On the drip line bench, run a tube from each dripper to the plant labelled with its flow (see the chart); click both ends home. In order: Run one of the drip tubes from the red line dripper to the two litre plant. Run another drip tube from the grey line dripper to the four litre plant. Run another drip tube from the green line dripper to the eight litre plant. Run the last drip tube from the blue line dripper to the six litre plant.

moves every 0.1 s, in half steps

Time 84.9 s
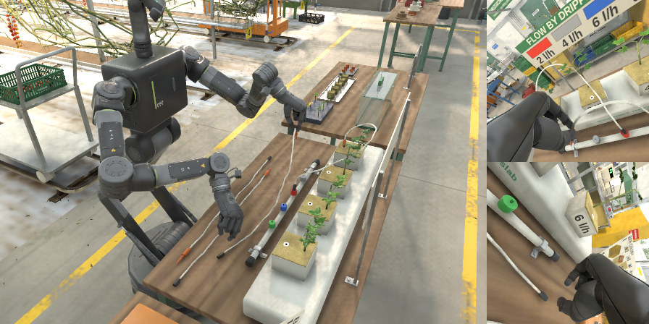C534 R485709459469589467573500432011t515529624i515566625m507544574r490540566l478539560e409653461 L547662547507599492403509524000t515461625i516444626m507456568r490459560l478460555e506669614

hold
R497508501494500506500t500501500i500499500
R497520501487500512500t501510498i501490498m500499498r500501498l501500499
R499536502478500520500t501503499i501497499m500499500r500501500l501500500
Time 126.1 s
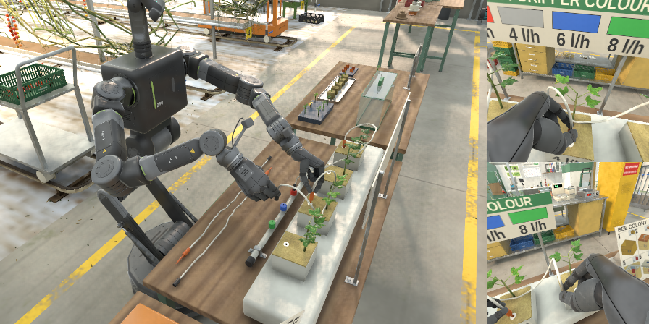C534 R522661453559576527542500409000t515539625i516556627m506544568r490541560l478540555e409652460 L554682480497576435400501506000t518462623i517444624m507457570r490459562l479460556e506643588

L501524504t498492497i501508497m500500499r500500499l500500499
Lt498491497i501509497
Lt498490497i501510497
Lt498488496i501511496m500500499r500500499
hold
Lt499486495i502513495m500500499r500500499l501500499
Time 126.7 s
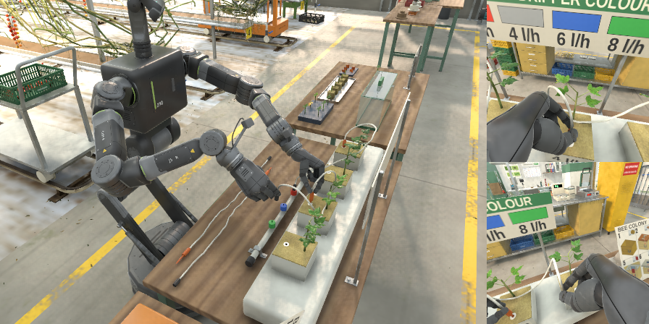C534 R522661453559576527542500409000t515539625i516556627m506544568r490541560l478540555e409652460 L554683480497576435400501506000t519462623i517445624m507457569r490459561l478460555e506643589

L499524504t498485495i502514495
L498530506t499484494i503515494m500500499r500499499
L498532506t499483493i502516493m500499499
Lt499482493i502517493m500499498r499499499l500499499
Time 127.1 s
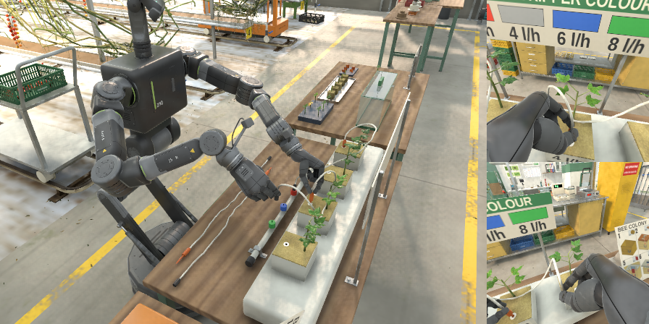C534 R522661453559576527542500409000t515539625i516556627m506544568r490541560l478540555e409652460 L554683481497576435400501506000t520461623i518445624m507456568r490458560l479460555e506644589

Lt498481492i501518492r499500499
Lt499480492
Lt499478491i502519491r500500499l500500499
Lt496477490m500500499
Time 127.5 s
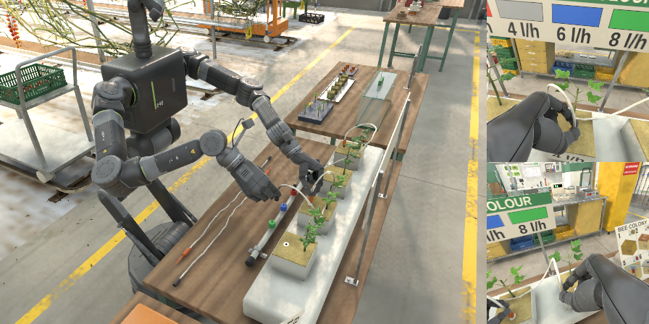C534 R522661452559576527541501409000t515539625i516556627m506544568r490541560l478540555e409652460 L554685481497576435400500506000t523462623i526448624m507456566r490458559l478459554e505644589

Lt496476490i495518491r500499499
Lt499475489i500522489r500499499
Lt500474488i503523488m500500499l500500499
Lt501473487i504524487r500500499
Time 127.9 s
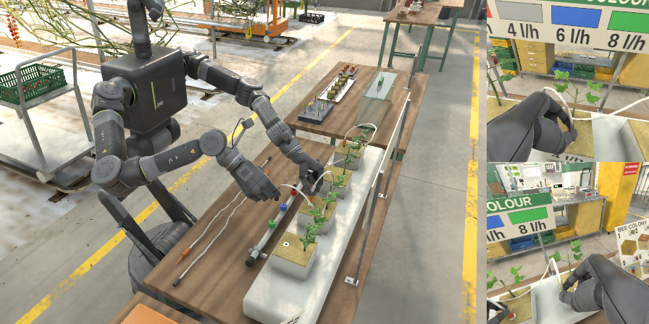C534 R522661452559576527541500409000t515539625i516556627m506544568r490541560l478540555e409652460 L554685480497576435400501506000t518461623i518446624m507455565r490457558l478459553e505644588

L502514507t501472486i504525486m500500499r500500499l500499499
L502516507t501471486i504526486m500500499r500500499
L502518507t502470485i505527485
L501522509i505528484m500500499r500499499l501500499
hold
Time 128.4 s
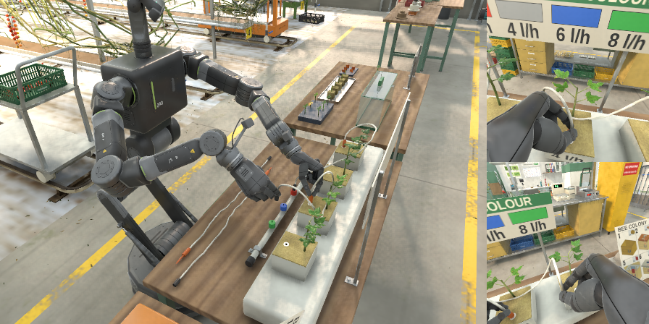C534 R522661453559576527541500409000t515539625i516556627m506544568r490541560l478540555e409652460 L553685480497576435400501506000t518461623i517447624m507455564r490457557l478458551e505644588

hold
L504518508t502469484r500500499
hold
hold
hold
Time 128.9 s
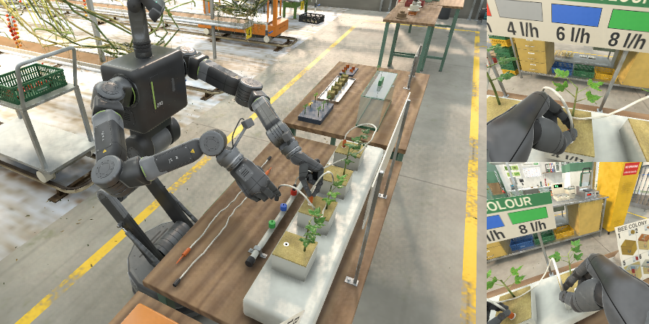C534 R522661453559576527542500409000t515539625i516556627m506544568r490541560l478540555e409652460 L554686480497576435400501506000t518461623i517447624m507455564r490457556l479458551e505645588

L503518510
L503520510
L503520510
L503520510
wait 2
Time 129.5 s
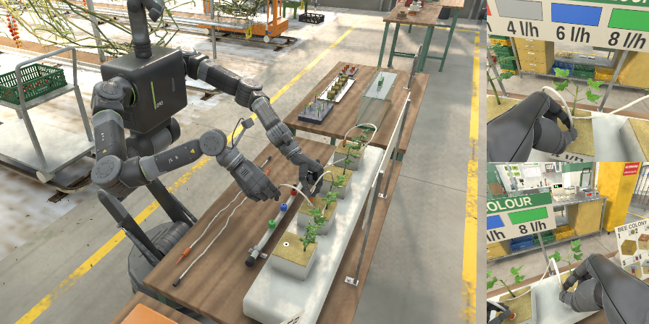C534 R522661453559576527542500409000t515539625i516556627m506544568r490541560l478540555e409652460 L553686480497576435400501506000t518461623i517447624m507455564r490457556l479458551e505645588

L504512508
L504504506
L503498503
L504492501
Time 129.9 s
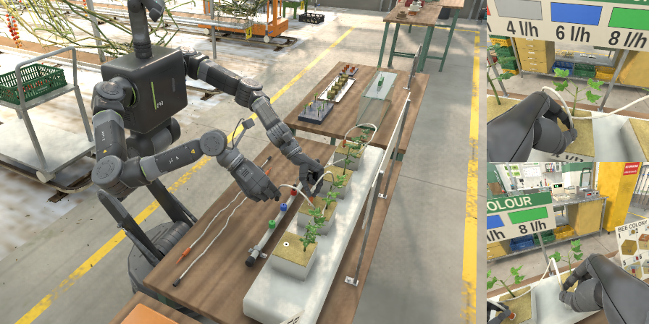C534 R522661452559576527542501409000t515539625i516556627m506544568r490541560l478540555e409652460 L554686480496576436400500506000t518461623i517447624m507455564r490457556l479458551e505645588

L501492503
Lm500499499
Lt501473487i505525487
Lt501478490i504520490
Lt500483493i503515493m500501502r500500501l500500501
Lt499486494i502513494m500500502r500501502
Lt498495498i500504498l501502503
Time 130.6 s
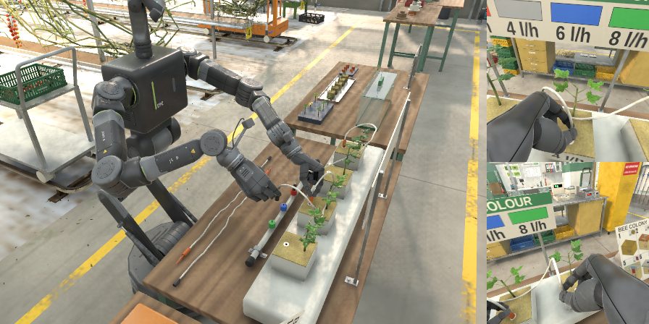C534 R522661453559576527542501409000t515539625i516556627m506544568r490541560l478540555e409652460 L554686480496577436400500505000t518460623i518447624m507455564r490457557l478458552e505644588

Lt497507501i498492501m499502508r500501505l500501504
Lt498510501i499489501m499501506r500502508l501502507
Lt498510501i499488501
Lt499508500i499493501m500500502
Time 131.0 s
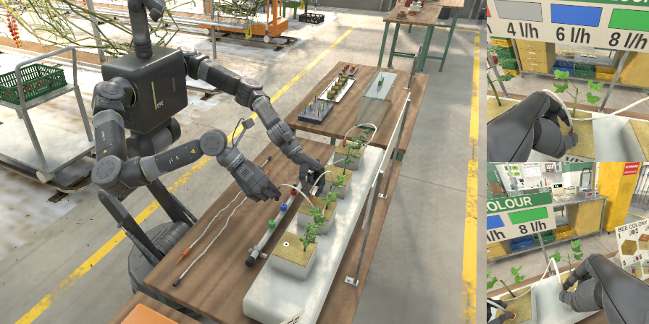C534 R522661453559576527542501409000t515539625i516556627m506544568r490541560l478540555e409652460 L554685480497577436400500505008t515469624i516437625m506456571r490460564l479461558e505644588

Lt499503500i499498500m500500502
Lt500500499m500500502l500500501
Lt500499500i500501500m500500502
Lm500500502
hold
L498496506t500499500
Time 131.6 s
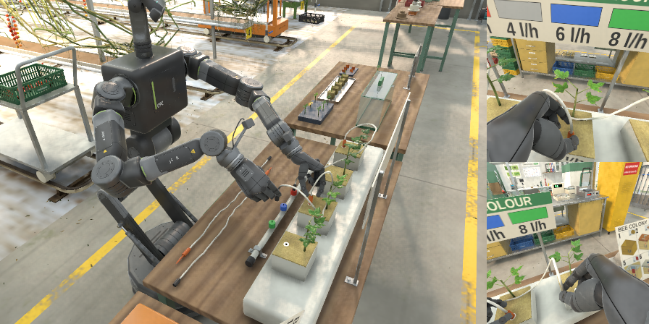C534 R522661452559576527542501409000t515539625i516556627m506544568r490541560l478540555e409652460 L554685480497577436400500506011t515472624i515435625m506456574r490460566l479461560e505644588

L499494510
L498490518
L496482528
L493472538e528488542
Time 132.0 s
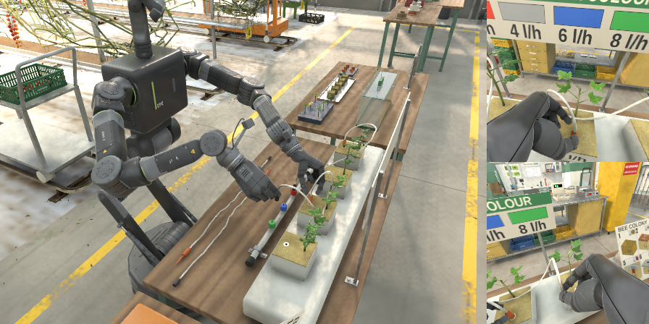C534 R522661452559576527542501409000t515539625i516556627m506544568r490541560l478540555e409652460 L554684483497577436400500506010t515471624i515435625m506456574r490460566l479461560e507644591

R500498511 L491456543e531478549
R505498521 L488438547
R513502541500498500500 L490426552
R522502563498496499500 L495424562502498501500
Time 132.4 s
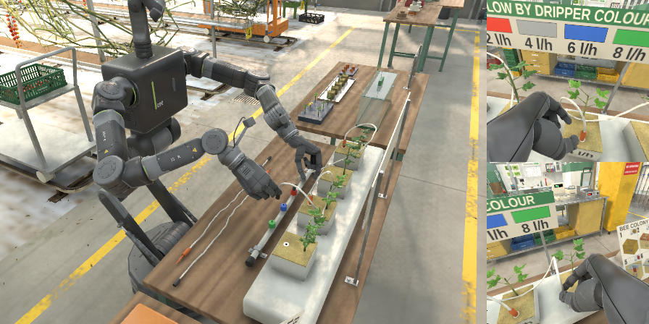C534 R523662456559576527542501409000t515539625i516556627m506544568r490541560l478540555e410652460 L552673491497577436400500505010t515471624i515435625m506456574r490460566l479461560e514639602

R531506585498494499500 L507438575
R538508603500494500500 L517458591504496501500e526476575
R541508612499494502500 L527476603506496500500e522482586
R542508615500492500500 L533488611506494500500e518488593
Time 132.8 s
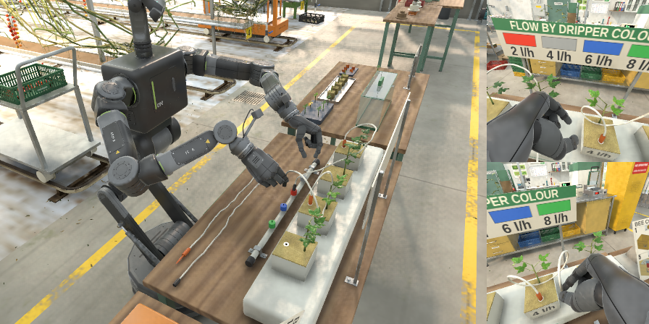C534 R531664474557577530545500411000t515539625i516556627m506544568r490541560l478540555e419655465 L555664508499578438400500503010t515471624i515435625m506456574r490460566l479461560e519635617

R542508615500492500500 L536496615506494500500e513492596
R542510615500492500500 L535498616506494502500
R541506612498494499500e564506546 L534496614508494503500
R541510612498494499500e563504550 L536498615508494501500
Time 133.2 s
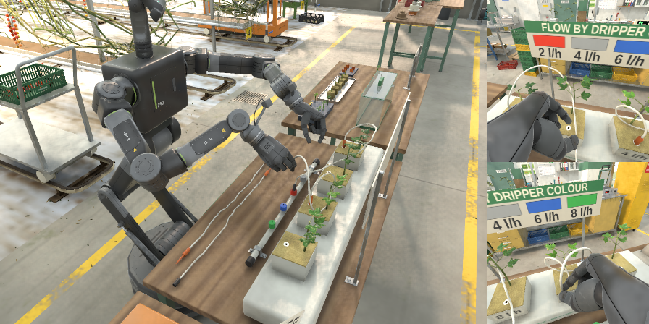C534 R539666497556577532550500413000t515539625i516556627m506544568r490541560l478540555e432658473 L562664531501581441400499498010t515471624i515435625m506456574r490460566l479461560e520634636

R541510612500494500500e563502556 L536496615506494500500
R540510614500492500500e563504563 L536498615506494500500
R541508612500492500500e560502564 L536498615506494500500
R538514609500494500500e557502567 L534498614506494500500
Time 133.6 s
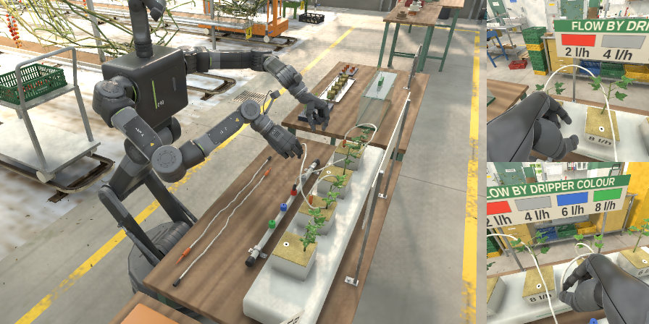C534 R548668520554577535554500416000t515539625i516556627m506544568r490541560l478540555e444658485 L570664554503583445400500494010t515471624i515435625m506456574r490460566l479461560e518632654

R537522600500494500500e548506568 L534496614506494500500
R532536590e537512564 L535494612506494500500
R524560574500496500500e524522557 L535496612508494501500
R519582560e512532551 L535496612508494501500
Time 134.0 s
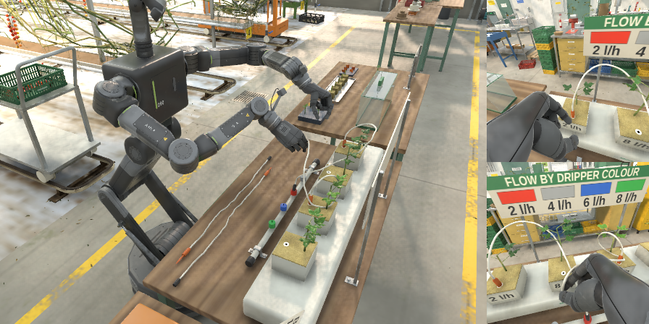C534 R555676538552577536557500418000t515539625i516556627m506544568r490541560l478540555e452660498 L577664576505586449401500490010t515471624i515435625m506456574r490460566l479461560e513631669

R514594545e503538546 L533496609506494500500
R511596536501500498500e498538542 L530498602506494500500
R508590526e495534537 L525498585
R504578518e496528530 L518496564504496499500
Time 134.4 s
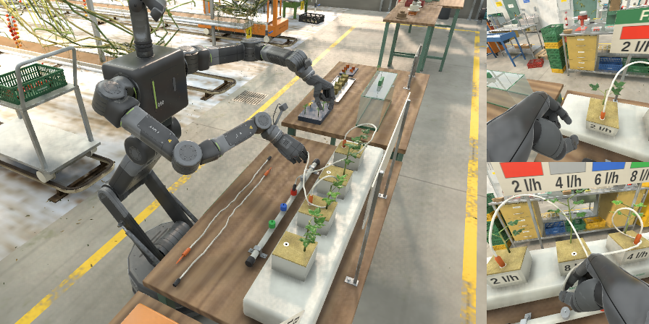C534 R558694546552577536557500418000t515539625i516556627m506544568r490541560l478540555e451667506 L584664597507588452401500486010t515471624i515435625m506456574r490460566l479461560e507629679

R501560509e496520522 L511498540
R499540504 L502498518
R496524499
R496512499e502498501
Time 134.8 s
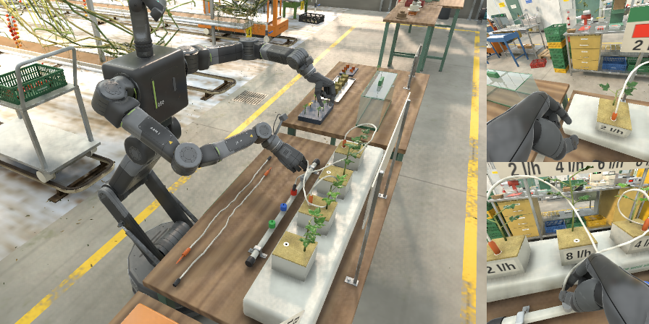C534 R558704547553577537557500418000t515539625i516556627m506544568r490541560l478540555e450671509 L586664602507588453401500485010t515471624i515435625m506456574r490460566l479461560e505629681

Re505492498
R498498499 L498496499
hold
hold
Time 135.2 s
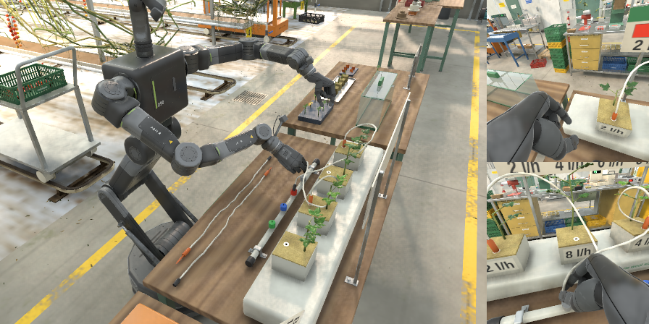C534 R558705547553577537557500418000t515539625i516556627m506544568r490541560l478540555e451670508 L586664602508588453401500485010t515471624i515435625m506456574r490460566l479461560e505629681

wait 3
R497498497 L495496496
L494496494
hold
R496496499
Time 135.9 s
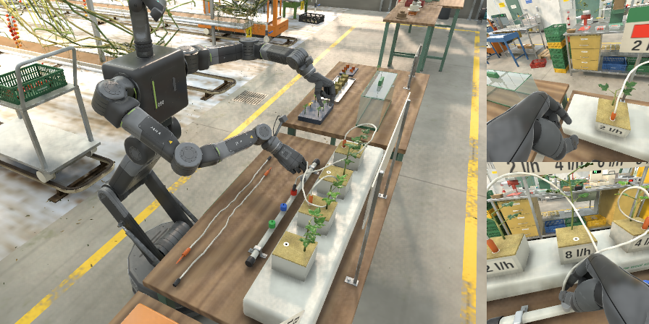C534 R558705547553577537557500418000t515539625i516556627m506544568r490541560l478540555e451670508 L585664602508588453401500485010t515471624i515435625m506456574r490460566l479461560e506629681

hold
hold
R494502498
R493506495
R493510495
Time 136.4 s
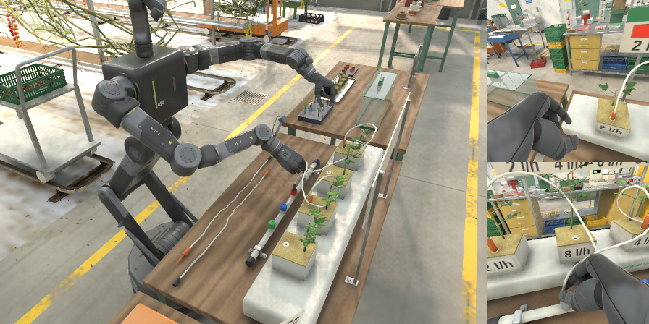C534 R557706547553577537557500418000t515539625i516556627m506544568r490541560l478540555e450671507 L585664602508588453401500485010t515471624i515435625m506456574r490460566l479461560e506629681

R495512496
R496512499
R496508499
R497504501
